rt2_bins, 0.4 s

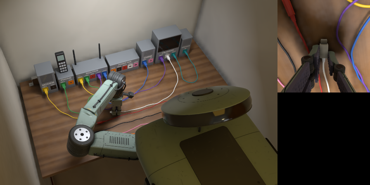R 612 92 824, 0 0 -100, 96 -29 0, 15. Base. Camera -213 396 2123, 54 -28 -79, -39 -92 6

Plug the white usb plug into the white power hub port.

0 146 112 161 128 128 97 255 128 128 128
